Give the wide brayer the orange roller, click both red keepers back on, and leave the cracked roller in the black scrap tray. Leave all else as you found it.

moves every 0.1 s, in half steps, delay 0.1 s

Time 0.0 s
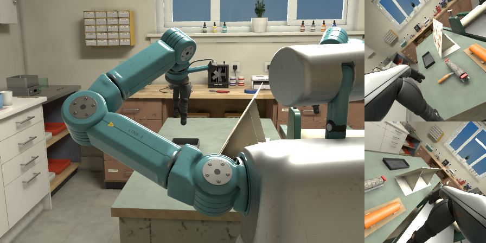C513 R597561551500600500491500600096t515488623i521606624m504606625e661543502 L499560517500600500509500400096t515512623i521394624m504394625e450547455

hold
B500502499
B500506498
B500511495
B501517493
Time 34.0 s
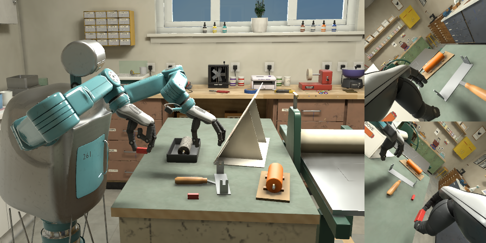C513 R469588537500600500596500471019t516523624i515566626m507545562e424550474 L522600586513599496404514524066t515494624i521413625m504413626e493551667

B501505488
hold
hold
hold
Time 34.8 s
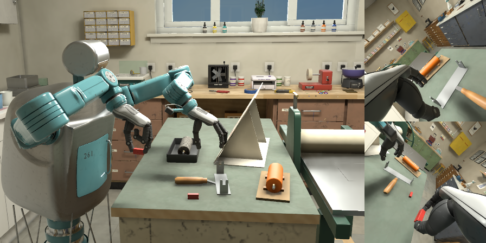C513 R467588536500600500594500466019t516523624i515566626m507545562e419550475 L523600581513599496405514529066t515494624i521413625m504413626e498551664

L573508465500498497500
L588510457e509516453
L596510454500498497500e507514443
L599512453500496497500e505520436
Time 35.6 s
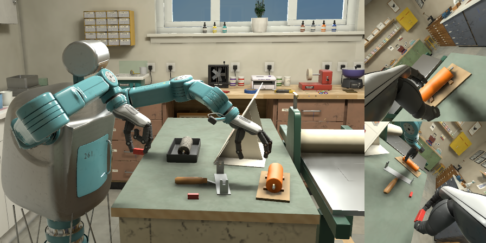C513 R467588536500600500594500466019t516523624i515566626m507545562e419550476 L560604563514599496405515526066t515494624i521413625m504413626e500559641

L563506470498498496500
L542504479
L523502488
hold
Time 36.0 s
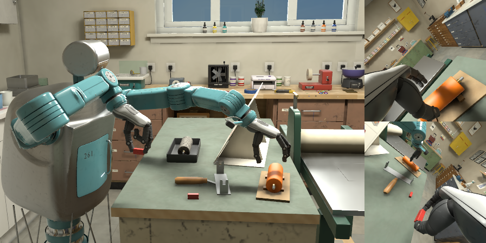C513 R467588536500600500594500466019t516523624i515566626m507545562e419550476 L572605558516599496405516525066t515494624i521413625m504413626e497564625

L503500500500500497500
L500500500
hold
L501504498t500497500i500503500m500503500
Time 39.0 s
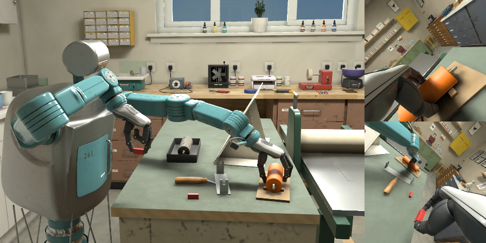C513 R467588536500600500594500466019t516523624i515566626m507545562e419550476 L576621557517598496405518526046t515487624i521426626m504426625e496574620

Lt500490499i500505499m500502499
Lt501481497i500510497m500504498
Lt502474495i499515496m500506497
L499494502m500507498
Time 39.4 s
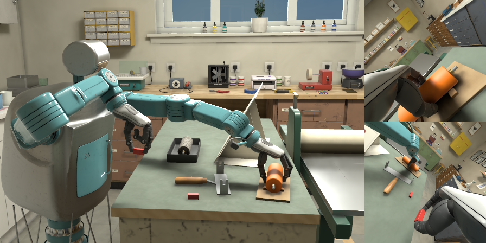C513 R467588536500600500594500466019t516523624i515566626m507545562e419550476 L576621557517598496405518526043t515486624i521428625m504428625e496574620

L500484500t502476496i499516497m500509498
L500468500
L498454499
L499454502
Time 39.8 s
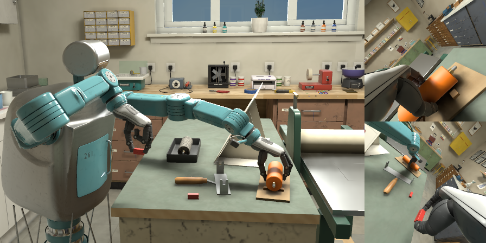C513 R467588536500600500594500466019t516523624i515566626m507545562e419550476 L575619557517598496405517526041t515485624i521429625m504429625e496573620

hold
hold
L498498499t501475495i500515496m500507498
hold
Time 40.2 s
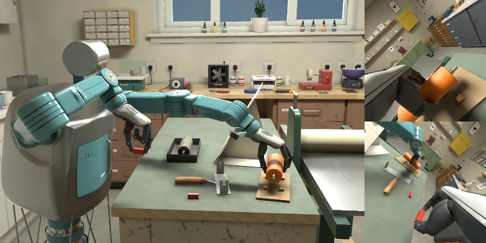C513 R467588536500600500594500466019t516523624i515566626m507545562e419550476 L575613557517598496405518526041t515485624i521429625m504429625e496570621

hold
L497476500
L492454501
L475442505e508458531
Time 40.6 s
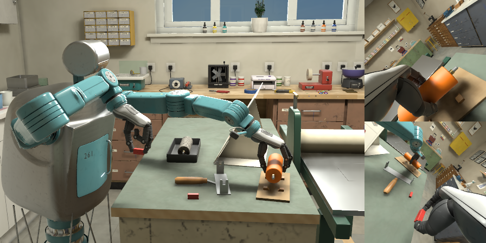C513 R467588536500600500594500466019t516523624i515566626m507545562e419550476 L575612557517598496405518526041t515485624i521429625m504429625e496570621

L457448507499498502500e512452547
L440466511501490508500e509458542
L427484511501482514500
L414492510503480515500
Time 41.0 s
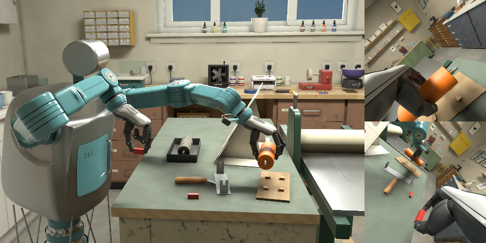C513 R467588536500600500594500466019t516523624i515566626m507545562e419550476 L569602558516599495405517525041t514485624i521429625m504429625e498561629

L406492514504482514500
L402494515504482514500
L407496515501482514500e498476517
L423504513501486511500e498482514
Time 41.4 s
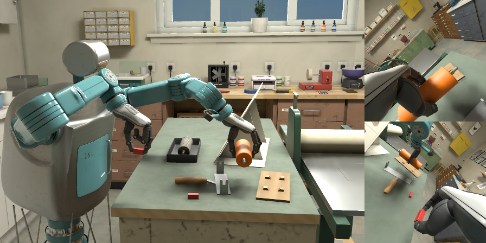C513 R467588536500600500594500466019t516523624i515566626m507545562e419550476 L547601561506600499401506510041t514485624i521429625m504429625e498556635

L440514509502492510500e499492507
L458522506502496507500
L473524503
L487516502
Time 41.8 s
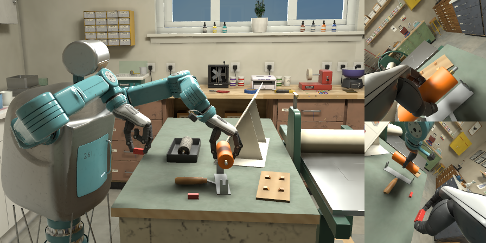C513 R467588536500600500594500466019t516523624i515566626m507545562e419550476 L534604563500600500400500503041t514485624i521429625m504429625e498554637

Lt503475495
hold
hold
L503522500500498500500
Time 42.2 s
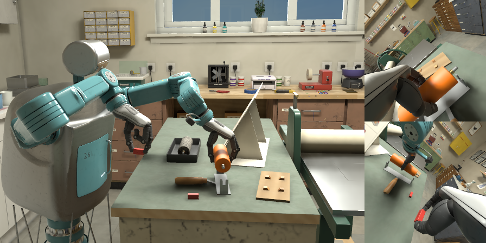C513 R467588536500600500594500466019t516523624i515566626m507545562e419550476 L532606563500600500400500503041t515485624i521429625m504429625e499555637

L503544500
L503550500500498500500
L501540498
L498530499
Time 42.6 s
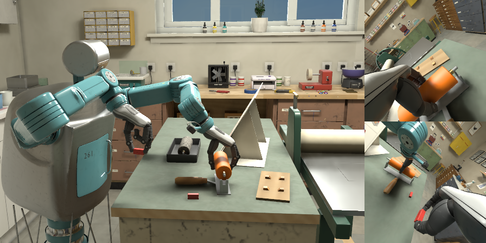C513 R467588536500600500594500466019t516523624i515566626m507545562e419550476 L533614563500600500400500501041t515485624i521429625m504429625e499559637

L499522502
hold
L500502500
hold
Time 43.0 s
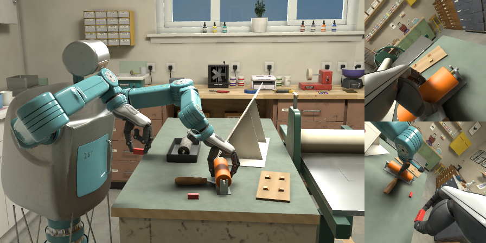C513 R467588536500600500594500466019t516523624i515566626m507545562e419550476 L533619563500600500400500501041t515485624i521429625m504429625e500562636

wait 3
L500500500t501487498i499508498m500504499
L500502500t501500500i500501500m500501500
Lt500501500i500499500m500499500
Lt500501500i500498500m500498500
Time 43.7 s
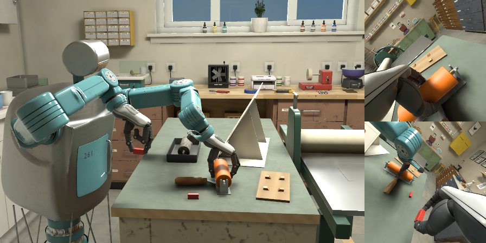C513 R467588536500600500594500466019t516523624i515566626m507545562e419550476 L533620563500600500400500501043t515486624i521429626m504428626e500563636

Lt500501500i500498500m500498500
Lt500502500i500498500m500497500
Lt500507500i500489500m500490500
L500496500t500511500i500485500m500486500
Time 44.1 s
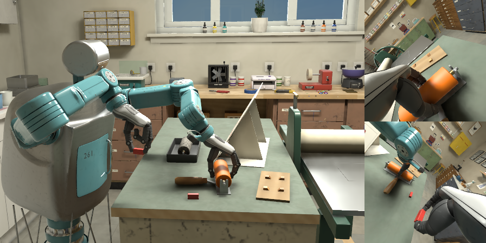C513 R467588536500600500594500466019t516523624i515566626m507545562e419550476 L533620563500600500400500501047t515488624i521426626m504426626e500563636

L499474502t500507500e497482503
R504500501 L499446502t501502500e494466500
R524506503500496500500 L503420503t501498500i500499500e492458503
R550516504500492500500 L508404507e489454509
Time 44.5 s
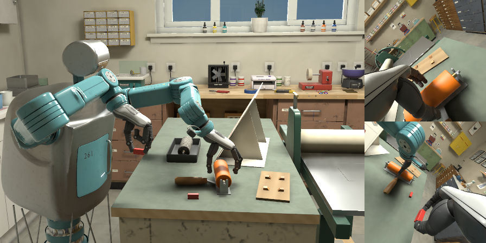C513 R467588536500600500594500466019t516523624i515566626m507545562e419550476 L533614563500600500400500501070t515497625i521412626m504412626e499559637

R577524506500488500500 L523404522t500499500e491458519
R596528509500486500500 L538410538e492462530
R606530510500486500500 L549416548
R607532508500484497500 L553418552
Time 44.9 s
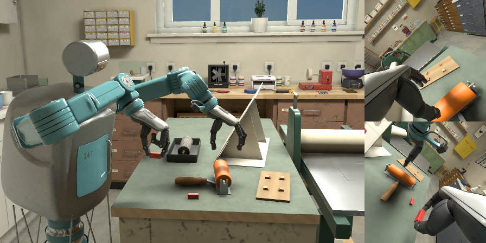C513 R479592537499600500596501472018t516523624i515566626m507545562e426554478 L536596566500600500400500501068t515495625i521412626m504412626e498550640

R607532508500484497500 L553420552
R607532508500484497500 L553424552
R607532508500484497500 L549428548501502498500
R606530510500484497500 L544436544
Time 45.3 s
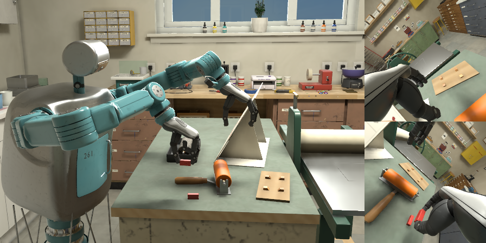C513 R505600539499600500599501485018t516523624i515566626m507545562e436560485 L549577579499600500400499502068t515495625i521412626m504412626e496545645

R598528509501486498500 L532450533
R588526508501488498500 L523466522
R570522505500490497500 L512482510
R547514504500492497500
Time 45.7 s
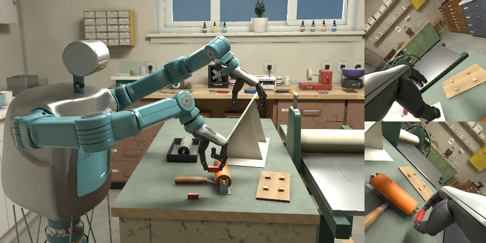C513 R526606541499600500600501495018t516523624i515566626m507545562e446565495 L556566586500600500400500502068t515495625i521412626m504412626e495542646

R524506503
hold
hold
hold
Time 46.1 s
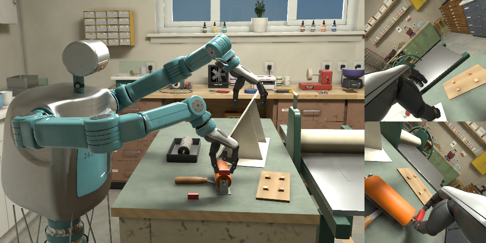C513 R532608541499600500600501499018t516523624i515566626m507545562e449566499 L556565586500600500400500502068t515495625i521412626m504412626e495541645

R500514503500502497500
R502526504
R500526503500502500500
R500516500
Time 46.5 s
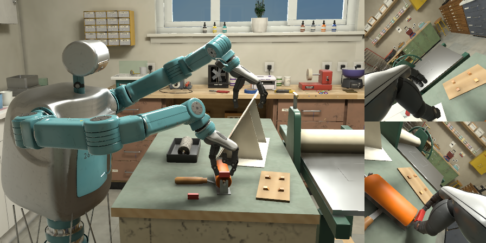C513 R532610541501600500600499498018t516523624i515566626m507545562e449568498 L556565586500600500400500502068t515495625i521412626m504412626e495541645

R500506497
R499504492
R499504489
R499504489
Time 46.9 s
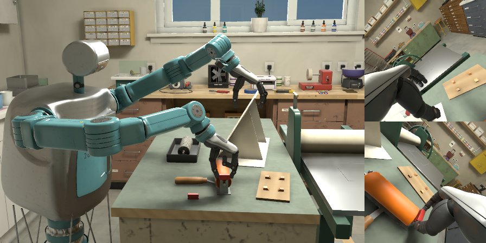C513 R532612541501600500600499497018t516523624i515566626m507545562e449569498 L556565586500600500400500502068t515495625i521412626m504412626e495541645

R502506494
R503506500
R499506504
R495506503
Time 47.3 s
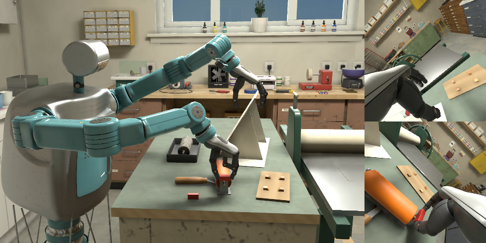C513 R532612540501600500600499497019t515522624i515566626m507545562e448569498 L556565586500600500400500502068t515495625i521412626m504412626e495541645

R496506502
R500508503
hold
hold
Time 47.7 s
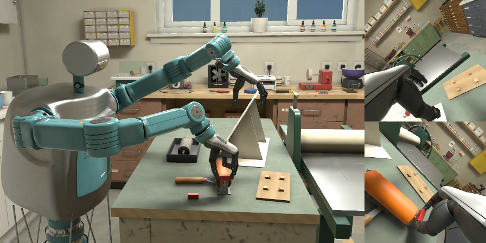C513 R532612540501600500600499497018t515523624i515566626m507545562e448569498 L556565586500600500400500502068t515495625i521412626m504412626e495541645

hold
hold
R501500498t501507499i501493498
R501502498t500499500i500499500
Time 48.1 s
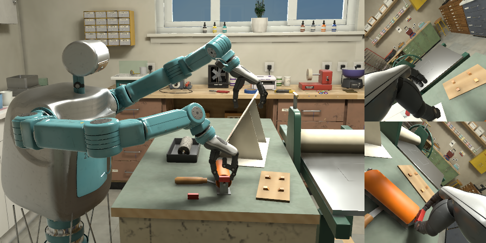C513 R532613541501600500600499497019t515523624i515566626m507545562e448569498 L556565586500600500400500502068t515495625i521412626m504412626e495541645

Ri500501500
R500500500t500499500i500502500
R500498500t500499500i500503500
R500496500t500498500i500503500
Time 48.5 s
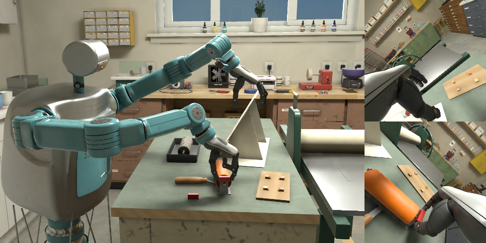C513 R532613541500600500600500497022t515520624i515568626m507545562e448569498 L556565586500600500400500502068t515495625i521412626m504412626e495541645

R499488502t500493500i500508500m500499504
R497482503500498500500t500495500m500498507
R494478500t500498500m499499508
R487478499t500502500m499499507
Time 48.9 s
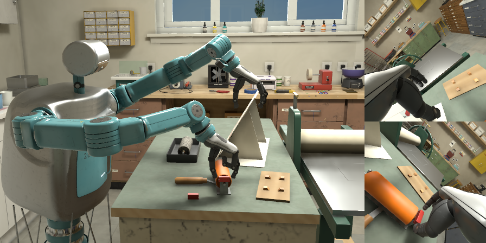C513 R532612541500600500600500497028t515517624i515573626m507544564e448568498 L556565586500600500400500502068t515495625i521412626m504412626e495541645

R469486499m500500505
R454498498
R463508497
R481516497m500500501
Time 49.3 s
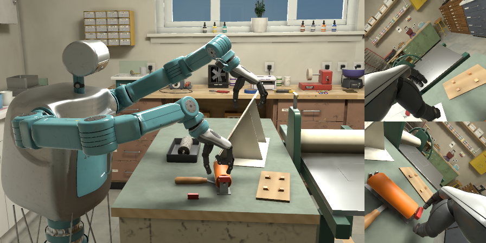C513 R526608541501600500600499498028t515517624i515576626m506543573e445566494 L556565586500600500400500502068t515495625i521412626m504412626e495541645

R494524500
R499526502
R499528502
R498532499
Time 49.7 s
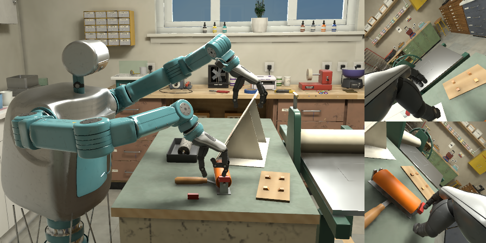C513 R524610540502600500600498498028t515517624i515576625m506543574e444568492 L556565586500600500400500502068t515495625i521412626m504412626e495541645

hold
R498526499
R498510499
R503492500i501501501
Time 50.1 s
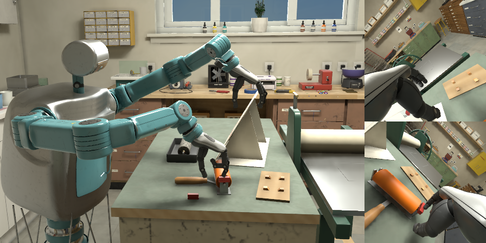C513 R524611540504600500600496498027t515517624i514575625m506543574e444568491 L556565586500600500400500502068t515495625i521412626m504412626e495541645

R520486501
R537484503
R539494504
R533506502
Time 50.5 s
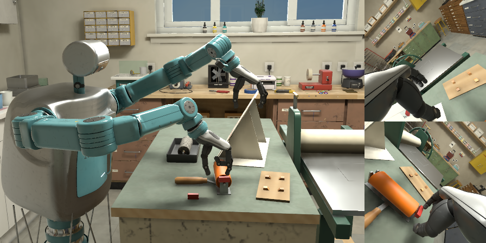C513 R528609541500600500600500498028t515517624i515577626m506543574e446567495 L556565586500600500400500502068t515495625i521412626m504412626e495541645

R518526500
R506536500500500500500 L500500500
R500526500
R500510500
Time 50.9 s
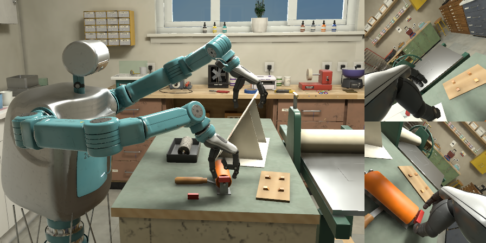C513 R532613541500600500600500498028t515517624i515576626m506543574e448569498 L556565586500600500400500502068t515495625i521412626m504412626e495541645

hold
hold
Rt500503500i500496499
Rt500505500i500493499
hold
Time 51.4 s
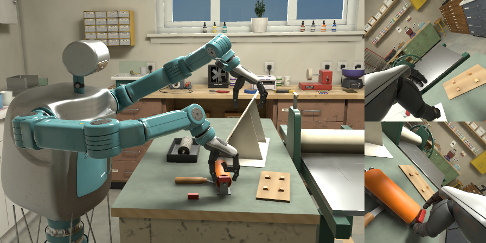C513 R532614541500600500600500498027t515518624i515576626m506543574e448570498 L556565586500600500400500502068t515495625i521412626m504412626e495541645

Rt500504500i500496500
Rt500504500i500496500
Rt500499500
Ri500496500
